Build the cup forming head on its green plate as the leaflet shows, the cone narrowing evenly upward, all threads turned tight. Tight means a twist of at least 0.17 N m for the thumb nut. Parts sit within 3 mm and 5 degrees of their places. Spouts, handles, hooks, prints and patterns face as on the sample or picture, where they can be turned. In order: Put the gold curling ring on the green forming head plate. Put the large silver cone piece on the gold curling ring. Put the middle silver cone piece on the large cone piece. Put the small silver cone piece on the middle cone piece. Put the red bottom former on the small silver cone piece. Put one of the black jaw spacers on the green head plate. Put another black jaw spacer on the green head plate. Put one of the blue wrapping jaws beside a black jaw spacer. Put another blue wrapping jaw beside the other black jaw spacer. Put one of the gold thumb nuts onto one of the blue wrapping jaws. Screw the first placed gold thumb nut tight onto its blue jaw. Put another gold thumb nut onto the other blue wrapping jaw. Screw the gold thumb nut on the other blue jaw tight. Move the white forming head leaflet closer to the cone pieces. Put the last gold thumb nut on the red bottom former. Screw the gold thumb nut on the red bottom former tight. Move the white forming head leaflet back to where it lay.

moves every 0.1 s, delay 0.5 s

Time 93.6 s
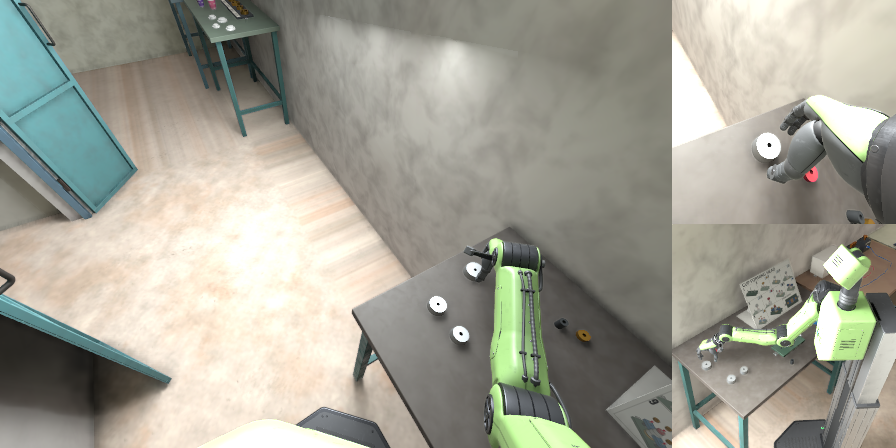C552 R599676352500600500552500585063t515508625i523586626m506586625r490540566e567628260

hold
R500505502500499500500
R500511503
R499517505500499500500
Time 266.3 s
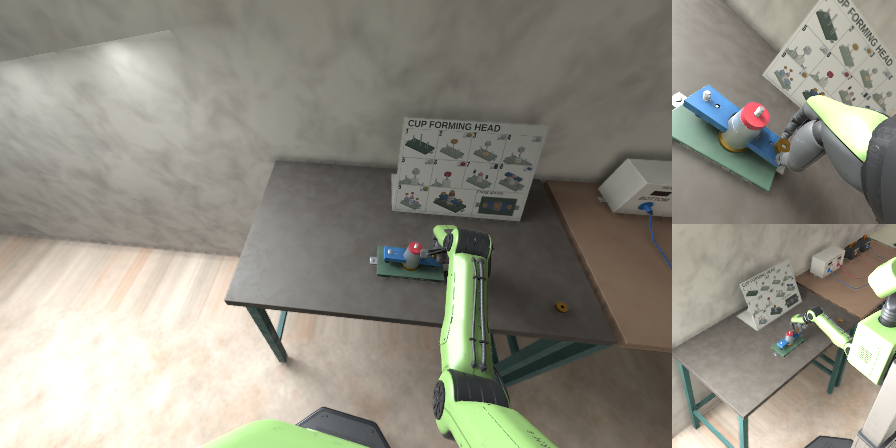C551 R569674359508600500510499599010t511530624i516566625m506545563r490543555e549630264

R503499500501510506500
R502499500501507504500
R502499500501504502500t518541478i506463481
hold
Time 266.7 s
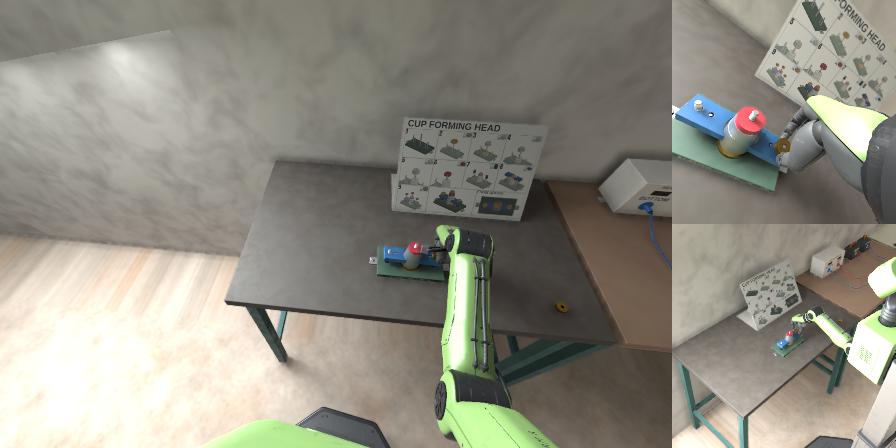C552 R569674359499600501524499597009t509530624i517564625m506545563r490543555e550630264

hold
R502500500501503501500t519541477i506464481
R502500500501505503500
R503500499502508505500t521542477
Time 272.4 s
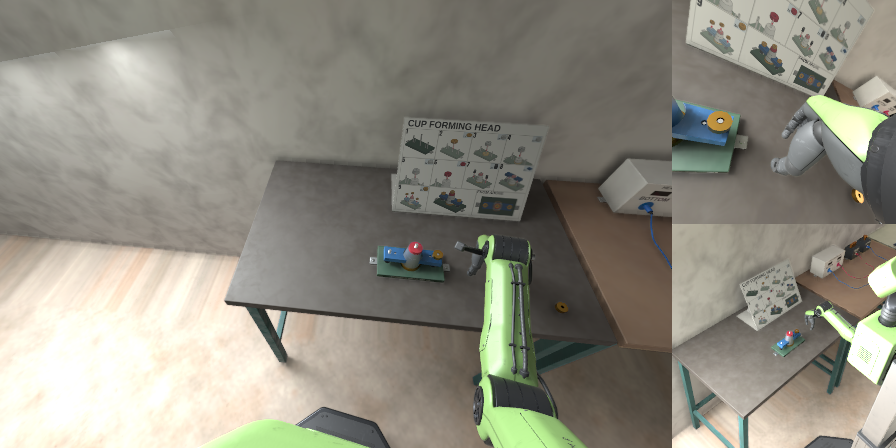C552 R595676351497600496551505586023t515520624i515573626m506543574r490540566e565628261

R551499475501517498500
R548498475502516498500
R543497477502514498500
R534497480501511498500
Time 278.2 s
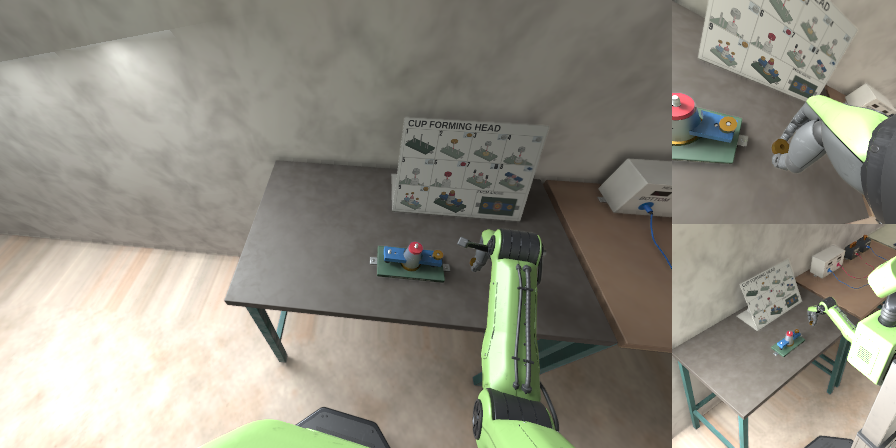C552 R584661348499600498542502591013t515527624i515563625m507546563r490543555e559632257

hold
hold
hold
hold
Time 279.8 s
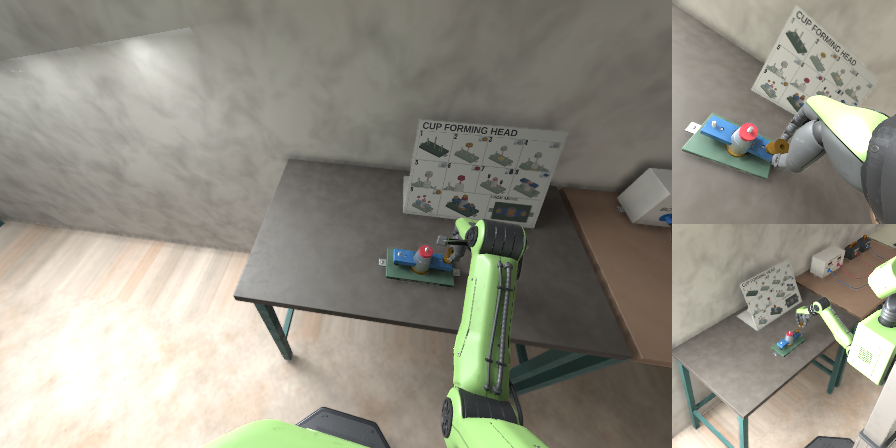C551 R571653348500600500528500596013t515527624i515563625m507546563r490543555e551633258

hold
R501499499
R500499499
hold
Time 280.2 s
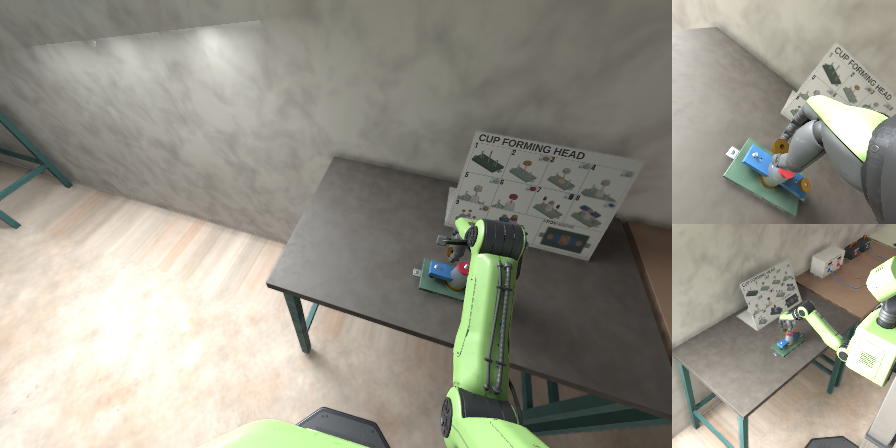C552 R571653348500600500528500596013t515527624i515563625m507546563r490543555e553632257

R499500500
hold
hold
R500505500
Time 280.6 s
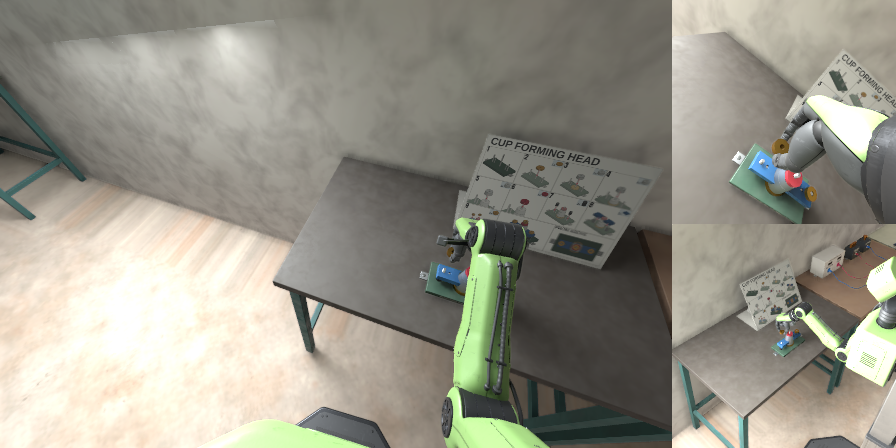C551 R571653348500600500528500596013t515527624i515563625m507546563r490543555e552632258

R500512500
R500520500
R501523499
R501520499
R501515499
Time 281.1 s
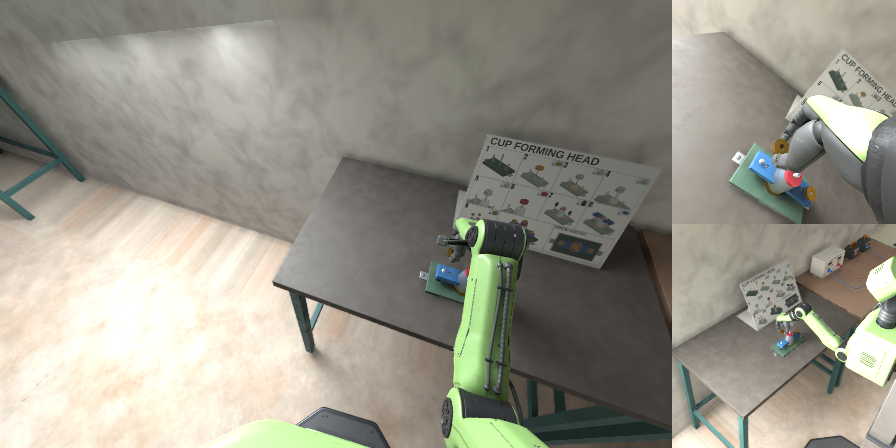C552 R571653348500600500528500596013t515527624i515563625m507546563r490543555e552633258

R500508499
hold
hold
hold
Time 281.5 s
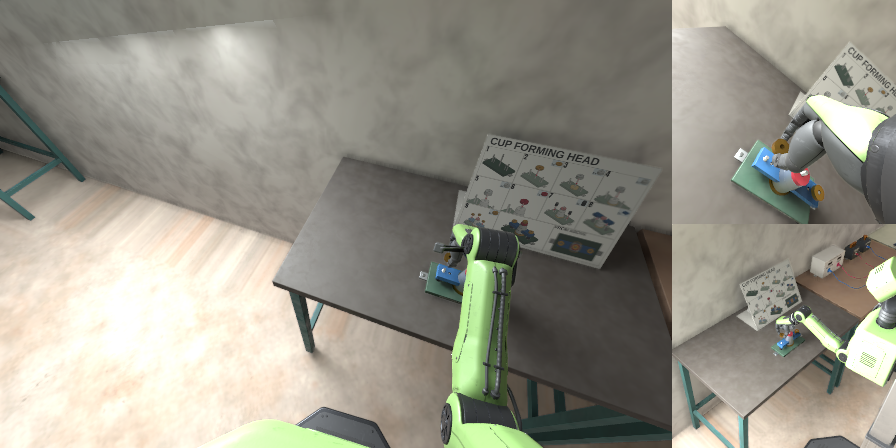C552 R572661348500600500528500596013t515527624i515563625m507546563r490543555e551634255

hold
hold
hold
hold
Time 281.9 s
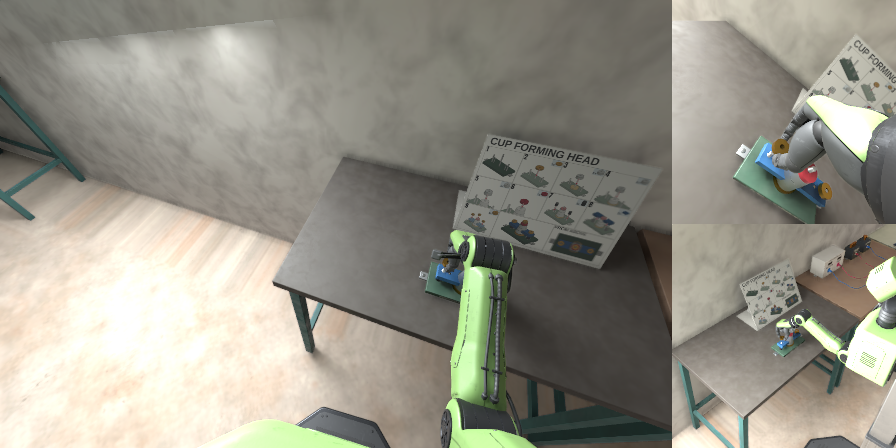C552 R572664348500600500528500596013t515527624i515563625m507546563r490543555e551634255

hold
R501505501
R502511502499501500500
R501513501
R500510501500500500500
R500509500
R500508500
R500508500
R500507500
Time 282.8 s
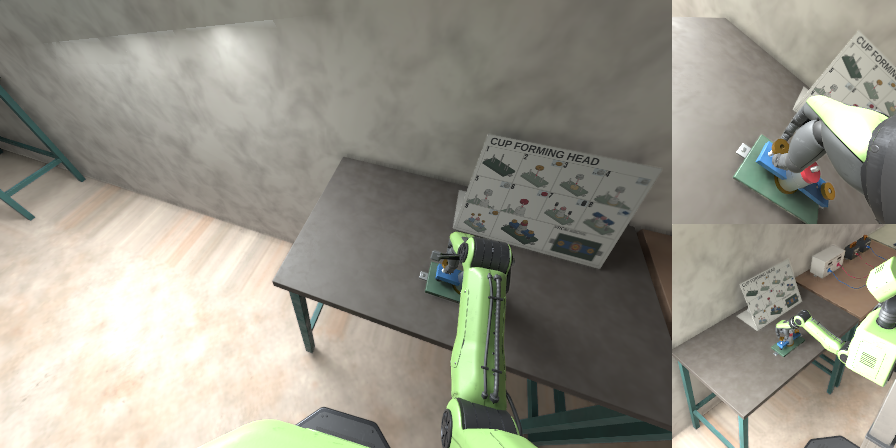C552 R572667348500600500528501596013t515527624i515563625m507546563r490543555e551634255

hold
R500501500
hold
hold
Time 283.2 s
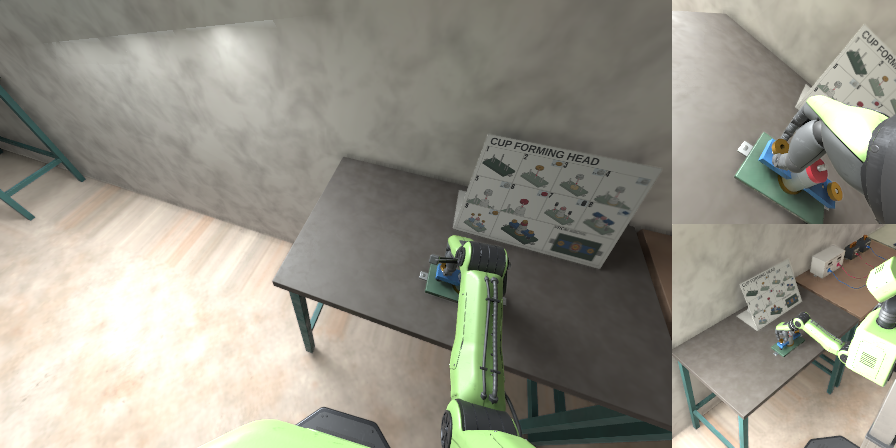C552 R572671348500600500528500596013t515527624i515563625m507546563r490543555e551634254

hold
Rt500514496i502488496
Rt500505499i501496499
Rt500499500i500501500
Rt500498500i500502500
Rt500497500i500503500
Rt500496500i500504500
Rt500489500i500512500m500499505r500498504
Rt500491500i500512500m500499506r500499505
Rm500500506r500500507
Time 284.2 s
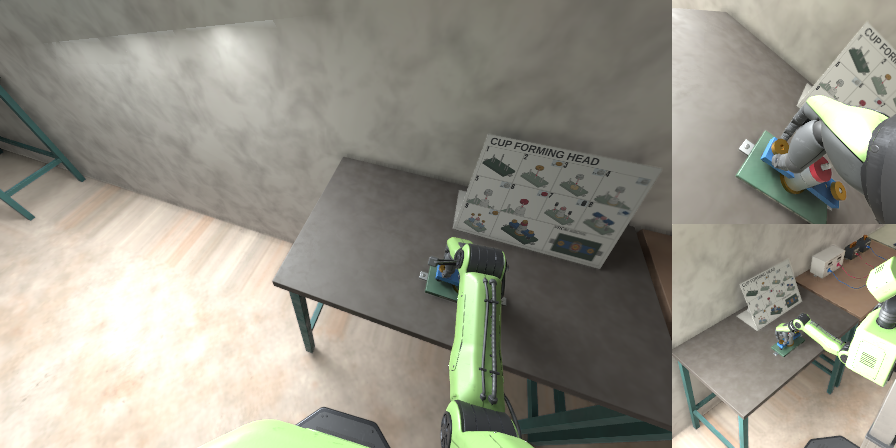C552 R572672348500600500528500596015t515525625i515565625m507546563r490543555e551634254

Rm499500506r500499506
Rm499499505r500499505
Rm500499504r500499503
hold
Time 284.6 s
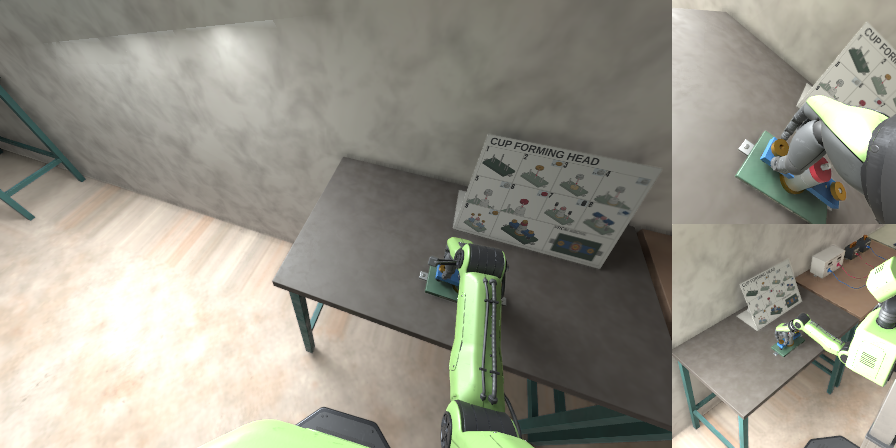C552 R572672348500600500528500596023t515520625i515570625m507545564r490542556e551634254

Rt500501500
hold
hold
R497499491
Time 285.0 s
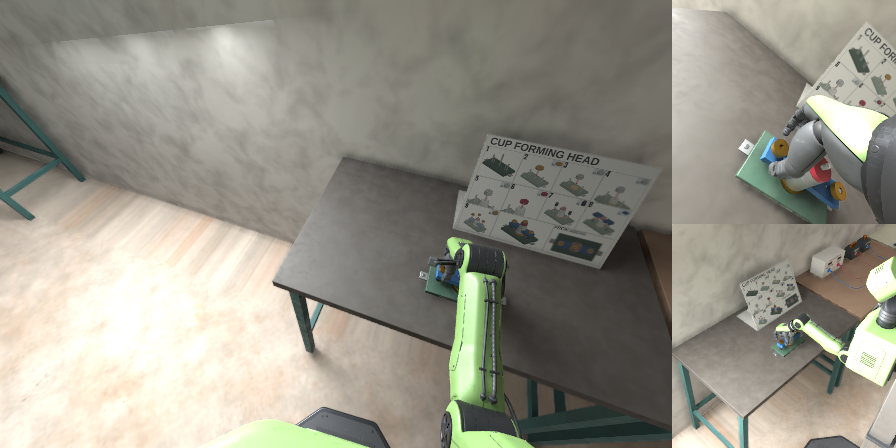C552 R572672348500600500528500596033t515514624i515579625m506544573r490541565e551634254

R495498482
R499499482500502500500
R506499487500503500500
R507500489500503500500
R504500488500502500500i500494500
R498500486i500493500
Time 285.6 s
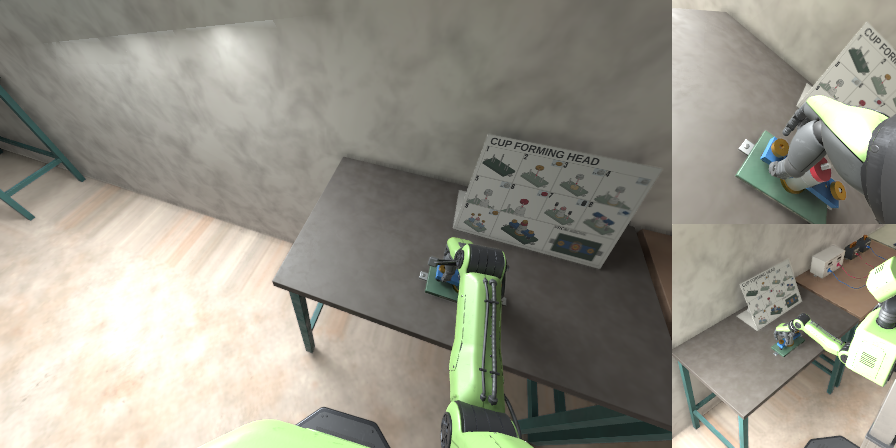C552 R572672346500600500528500596032t515514624i515579625m506544574r490541566e550635250

R493500487500499500500i501492500
R488500491500497500500i501493500
R484500496500495500500
R482500503500494500500
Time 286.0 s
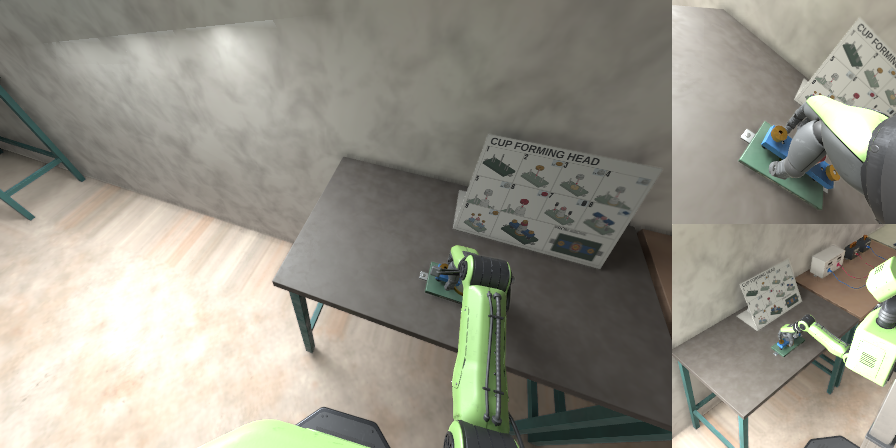C552 R573672340500600500531500595034t515514624i515584625m506544574r490541566e551637246

R482500508500494500500i501502500
R488500515500495500500
R496500518i501504500
R505500516500500500500i500503500
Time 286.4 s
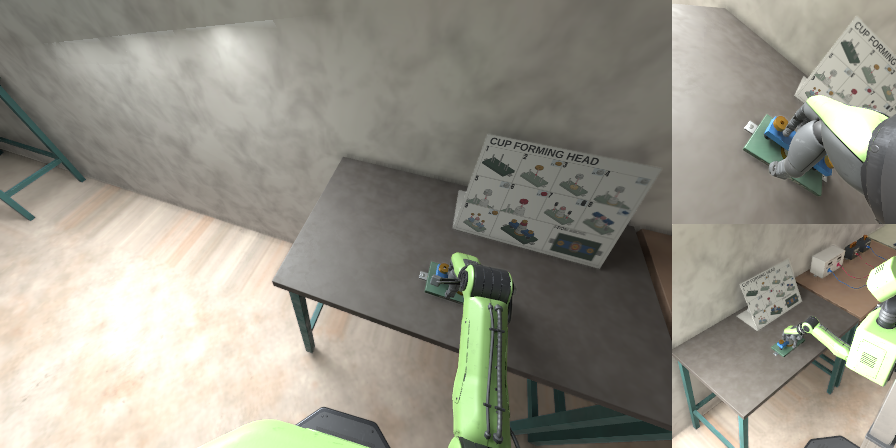C551 R570672336500600500530500595030t515515624i514576625m506544574r490541566e549638242

R511500512500503500500
R514500506500504500500i499502500
R514500500500505500500
R514500494500505500500i498500500
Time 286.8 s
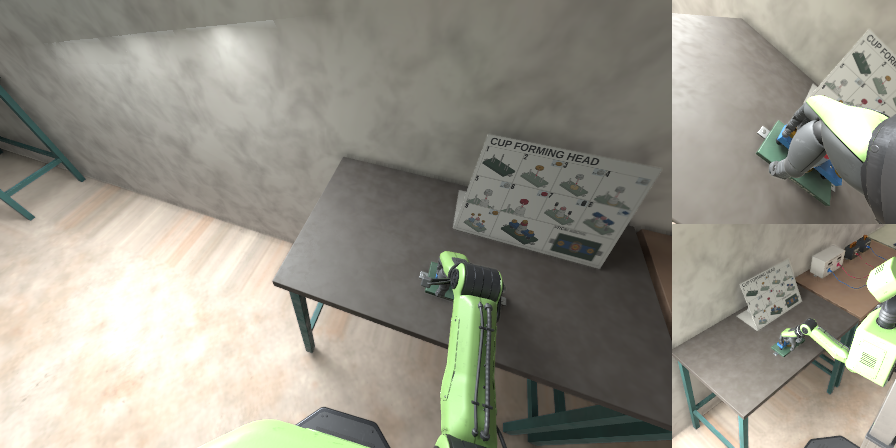C552 R565672339500600500523500597030t515515625i515576625m506544574r490541566e546637246

R513500491500505500500
R510500488500504500500i499496500
R505501486i500494500
R499501486i500494500
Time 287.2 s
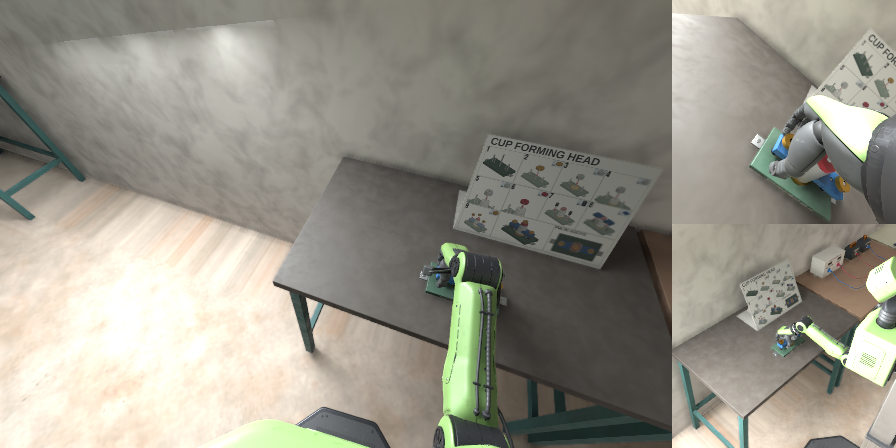C552 R569672344500600500526500597033t515515624i516581625m506544574r490541566e549636249

R493500487499499500500i501494500
R488500491499497500500i501494500
R484500496500495500500i502495500
R481500502500494500500
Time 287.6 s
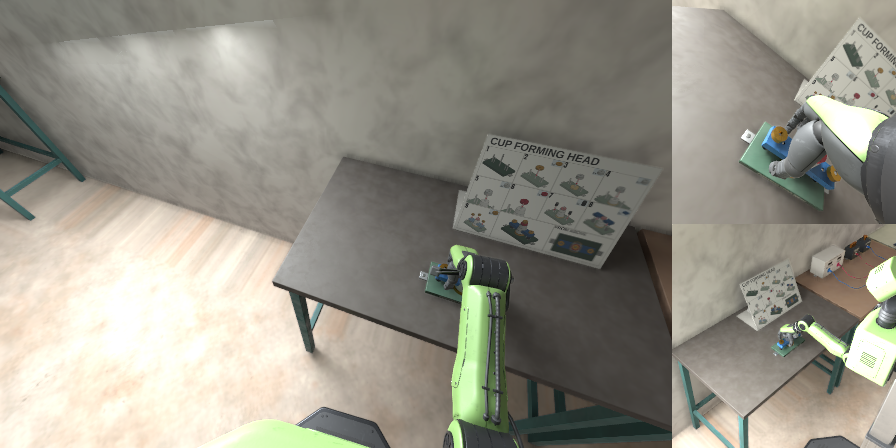C552 R573672341500600500532500595034t515515624i514583625m506544574r490541566e551637246

R482500508500494500500i502501500
R488500515500495500500i501503500
R496500518i500504500
R505500516500500500500
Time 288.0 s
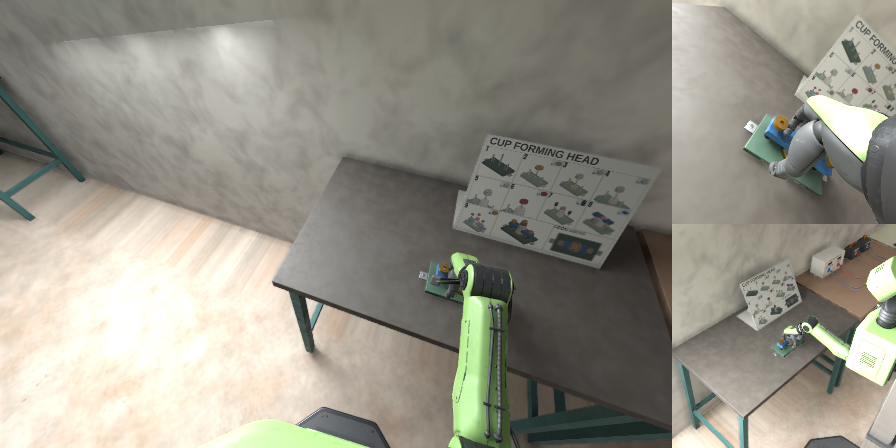C551 R570672336500600500530500595030t515515624i514576625m507544574r490541566e549638242

R511500512500503500500
R513500506500504500500
R514500500500505500500
R514500494500505500500i498500500
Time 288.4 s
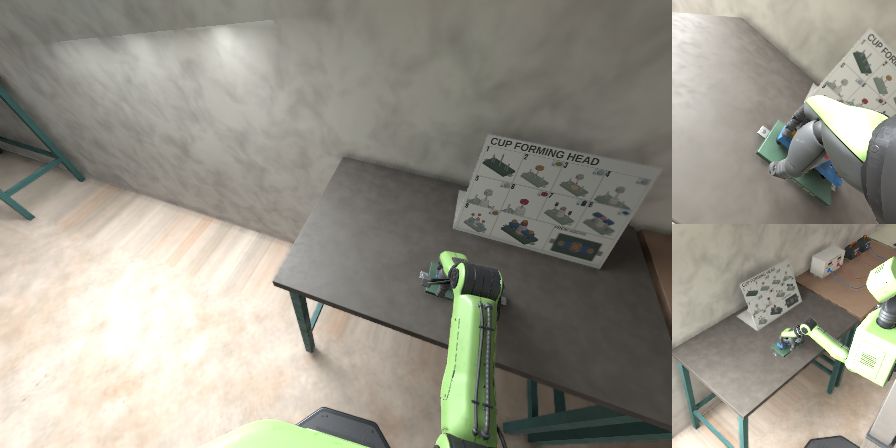C552 R565672339500600500523500597030t515515625i516576625m506544574r490541566e546637246

R514500490500505500500i498498500
R510500488500504500500i499496500
R504500487i500494500
R498501486i500494500
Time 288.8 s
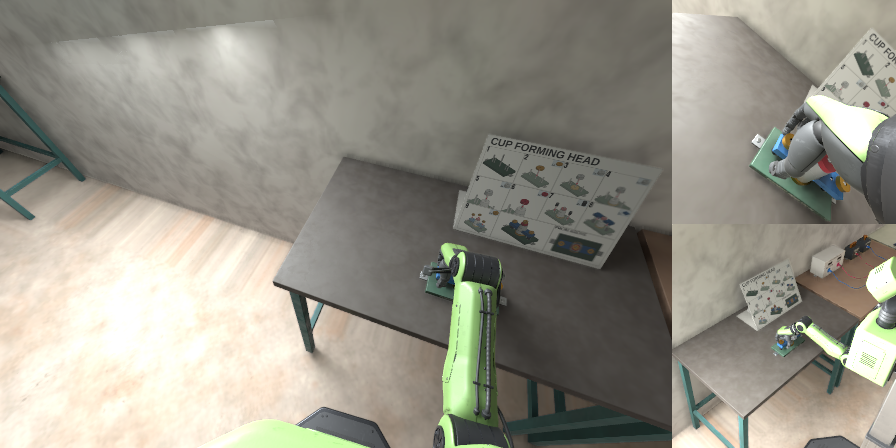C552 R568672344500600500525500597032t515515625i516580625m506544574r490541566e549636250

R493501487500499500500i501493500
R488500490500497500500
R484499495500495500500
R482499502500494500500i502498500
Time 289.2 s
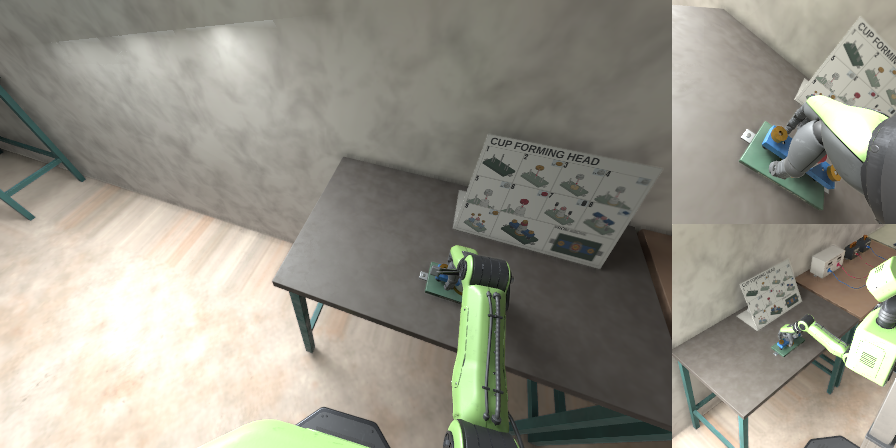C552 R573672341500600500532500595034t515515624i514583625m506544574r490541566e551637246

R482500509500494500500i502501500
R488501515500495500500i501503500
R496501517i500504500
R505500516500500500500
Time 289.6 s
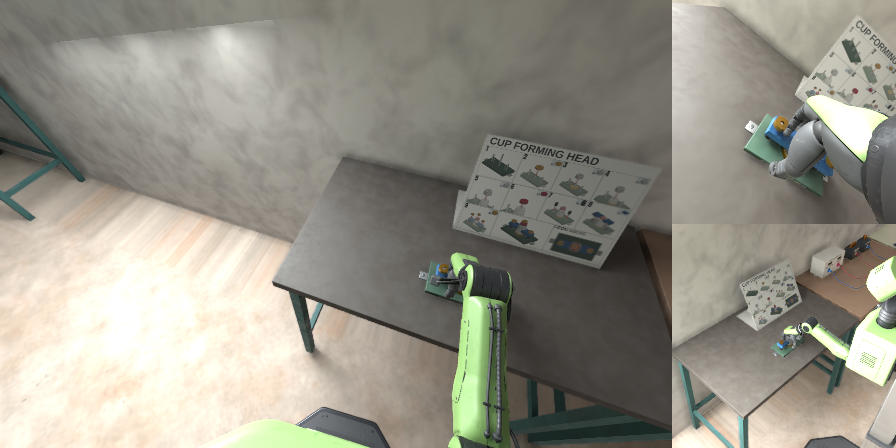C551 R570672336500600500530500595030t515515624i514576625m507544574r490541566e548638242

R510499512500502500500i499503500
R513499506500504500500
R514500500500505500500
R515500494500505500500
